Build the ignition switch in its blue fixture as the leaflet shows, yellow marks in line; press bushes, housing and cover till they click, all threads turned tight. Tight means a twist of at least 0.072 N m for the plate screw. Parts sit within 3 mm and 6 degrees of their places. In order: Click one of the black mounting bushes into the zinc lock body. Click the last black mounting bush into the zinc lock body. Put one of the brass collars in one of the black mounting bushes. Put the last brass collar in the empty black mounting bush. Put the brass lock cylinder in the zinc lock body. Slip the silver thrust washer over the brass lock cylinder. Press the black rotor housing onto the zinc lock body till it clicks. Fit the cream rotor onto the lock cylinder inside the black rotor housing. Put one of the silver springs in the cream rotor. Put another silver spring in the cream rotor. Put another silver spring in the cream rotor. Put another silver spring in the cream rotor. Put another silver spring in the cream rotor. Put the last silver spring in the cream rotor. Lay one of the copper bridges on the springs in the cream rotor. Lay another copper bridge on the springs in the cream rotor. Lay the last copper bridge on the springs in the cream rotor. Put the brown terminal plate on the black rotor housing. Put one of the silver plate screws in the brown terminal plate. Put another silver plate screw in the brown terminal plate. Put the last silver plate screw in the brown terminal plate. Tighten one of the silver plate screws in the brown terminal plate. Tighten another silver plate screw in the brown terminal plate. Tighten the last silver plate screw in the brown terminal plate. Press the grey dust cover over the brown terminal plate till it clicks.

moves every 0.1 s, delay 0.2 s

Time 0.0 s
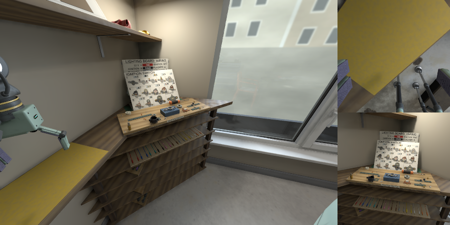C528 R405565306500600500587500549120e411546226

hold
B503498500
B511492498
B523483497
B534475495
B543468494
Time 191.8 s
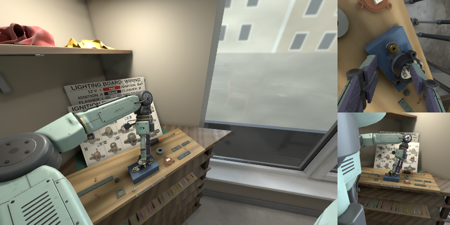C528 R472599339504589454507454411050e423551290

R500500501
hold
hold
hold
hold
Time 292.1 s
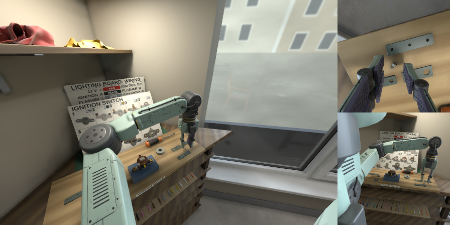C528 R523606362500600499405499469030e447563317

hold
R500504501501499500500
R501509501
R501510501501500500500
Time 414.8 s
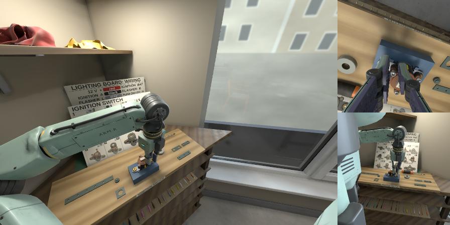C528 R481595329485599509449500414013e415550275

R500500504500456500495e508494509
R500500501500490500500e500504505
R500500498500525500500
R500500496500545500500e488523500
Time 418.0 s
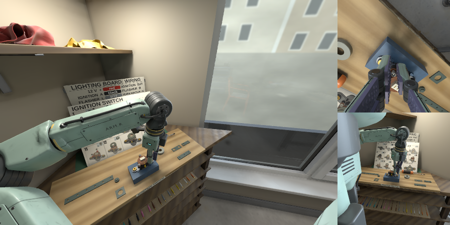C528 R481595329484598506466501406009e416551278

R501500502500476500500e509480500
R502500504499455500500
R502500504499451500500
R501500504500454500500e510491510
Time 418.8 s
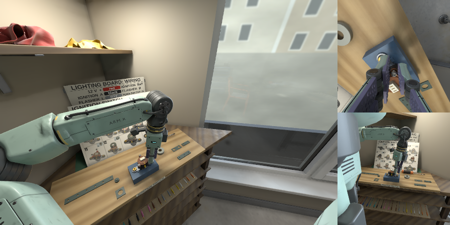C528 R481595331483599498512500401013e419544278

R500500500500500500500
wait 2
R500500499500517500495
R500500497500534500500
R500501496500544500500e489522500
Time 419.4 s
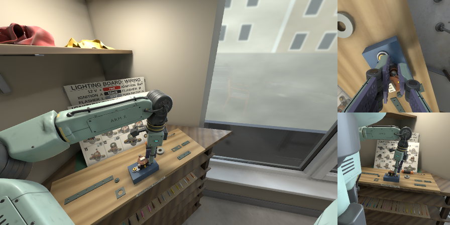C528 R481595331483598496521500402013e420543278

R499501496500546500500e488522497
R498500496500549500500e488514489
R498500497500543500504e490509487
R499500500500511500500
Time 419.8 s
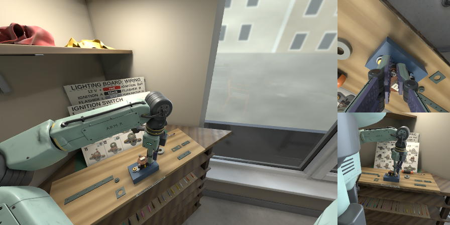C528 R481595329484598506467500406009e416551278

R501501503500475500500e509481500
R502500504500455500500
R502500503500450500500
R501500504500451500500e510489510
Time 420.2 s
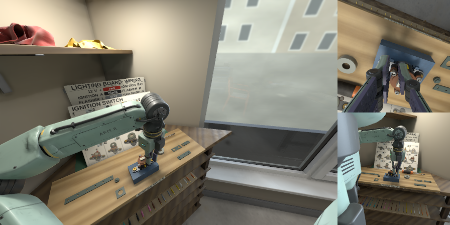C528 R481595329485599509449500414013e415550275

R500500504500457500495e508494509
R500500501500490500500e500504505
R500500497500525500500
R500500496500545500500e488523500
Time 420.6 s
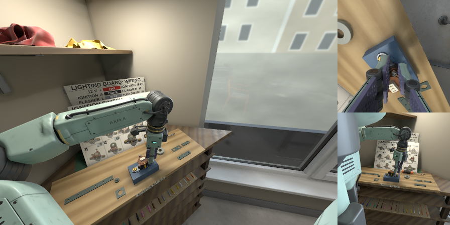C528 R481595331483598497514500401013e420543278

R499500496500550500500e487526498
R498500496500550500500e488515489
R498500497500542500504e490508486
R499500500500510500500
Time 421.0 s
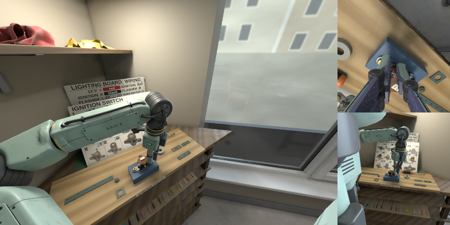C528 R481595329484598506466500406009e416551278

R501500502500475500500e509481500
R502500504500455500500
R502500504500451500500
R501500504500451500500e511489510
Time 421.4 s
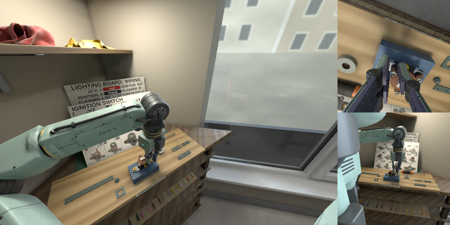C528 R481595329485598509450500414013e415550275

R500500504500456500495
R500500501500489500500
R500500497500525500500
R500500495500545500500e487523500
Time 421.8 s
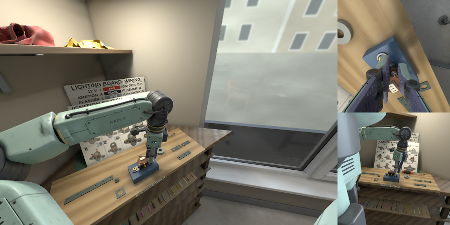C528 R481595331483598498515500401012e420543278

R499500496500549500500e487525498
R498499497500549500500e487521493
R498500497500543500504e490510487
R500500499500511500500
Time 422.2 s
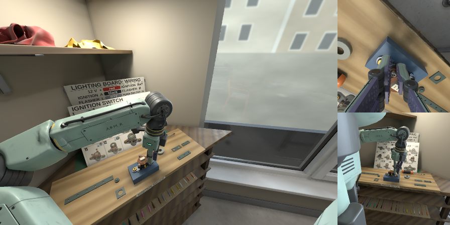C528 R481595329484598506467500406009e416551278

R501500502500476500500e509477497
R502500504499455500500
R501500504499449500500
R501500504500450500500e511489510
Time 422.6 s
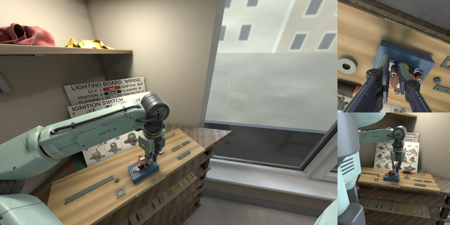C528 R481595329485598509449501414013e415550275

R500500504500457500495e507494508
R500500501500489500500
R500500497500525500500
R500500495501546500500e488524500
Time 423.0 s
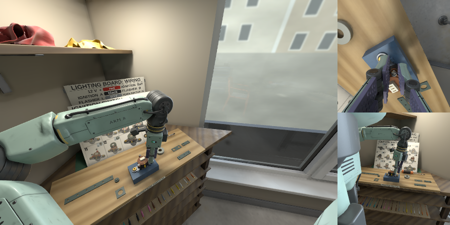C528 R481595331483599497514500401013e420543278

R499500496501549500500e487526498
R498500497500549500500e488520493
R498500497500543500504e491508487
R499500499500511500500
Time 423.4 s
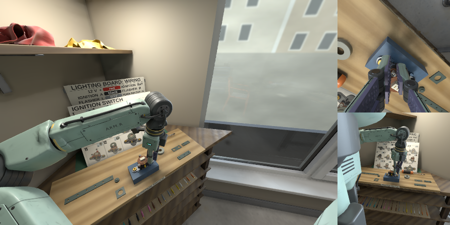C528 R481595329484598506467501406009e416551278

R501500502500475500500e510477498
R502500504499455500500
R502500504500451500500
R501500504500450500500e511488510
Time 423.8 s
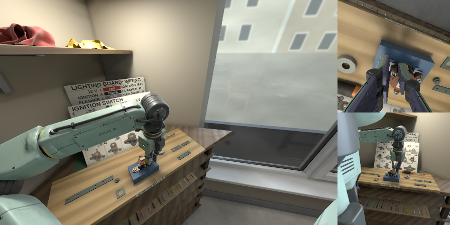C528 R481595329485598509450501413013e415549275

R500500504500458500495e507495509
R500500501500489500500e500504505
R500500498500525500500
R500500495500546500500e488523500
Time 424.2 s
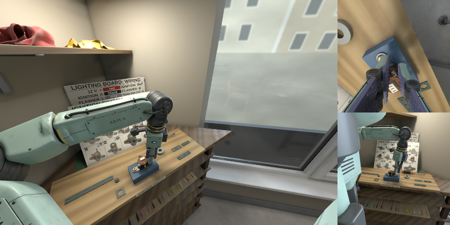C528 R481595331483598498514500401012e420543278

R499500496500550500500e487525498
R498500496500550500500e487521493
R498500497500542500504e490510488
R499500500500510500500
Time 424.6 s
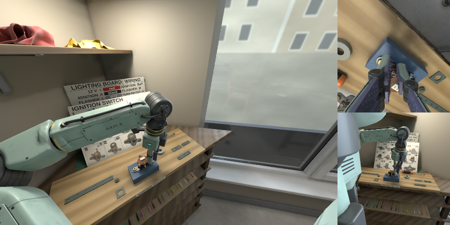C528 R481595329484599506466500406009e416551278

R501500502500475500500e511476498
R502500504500455500500
R502499504500451500500e514480508
R501499504500451500500e510491511
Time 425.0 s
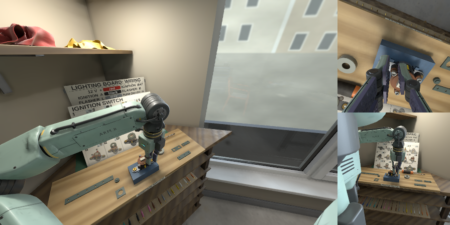C528 R481595329485599509450500413013e415549275

R500500504500458500495
R500500501500489500500
R500500497500525500500e493513500
R500500495500545500500
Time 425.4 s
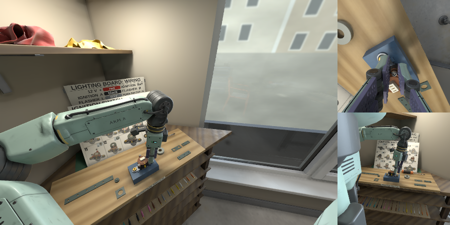C528 R481595331483598498514500401011e420543278

R499500496500550500500e486526498
R498500497500549500500e487521493
R498500497500543500504e490509487
R499500499500511500500
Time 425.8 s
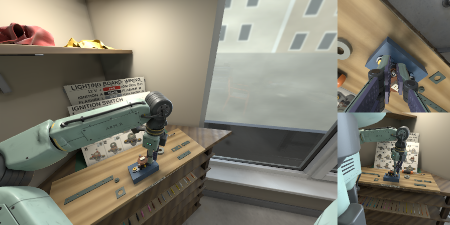C528 R481595329484599506467500406009e416551278

R501500502500476500500e509477497
R502501504500455500500
R502500504500451500500e514480508
R501500504500453500500e510491511
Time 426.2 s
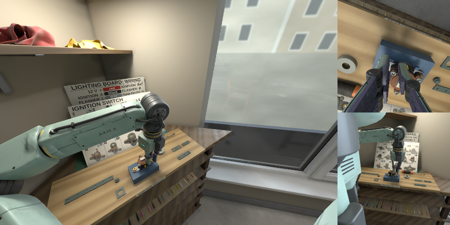C528 R481595329485599509449501414013e415549275

R500500504500460500500
R500500502500474500500
hold
hold
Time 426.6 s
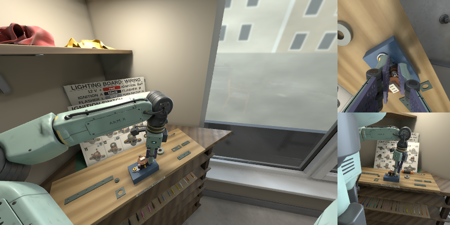C528 R481595331483598498512500401013e419543278

R500500500500500500500
hold
hold
R500500499500517500495
R500500497500534500500e491516500
